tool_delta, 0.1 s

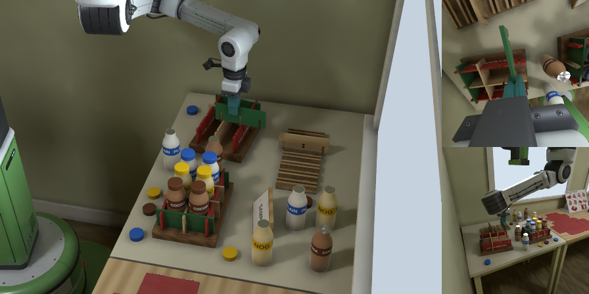R 36 1059 1497, 0 100 0, -33 0 -95, 5. Base. Camera 2029, 0 63 78, 100 0 0

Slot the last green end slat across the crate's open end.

R450508505500499503495 B500500500
